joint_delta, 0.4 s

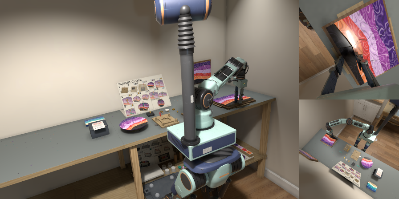R joints 75 71 35 41 -30 70 -131, 365 -625 49, 10 -3 -99, 97 -21 11, 43. Torso joints 362. Base. Camera -758 579 648, 88 -35 -33, -40 -91 -11

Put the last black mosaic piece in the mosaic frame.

R500500500500500500500515 B500500500
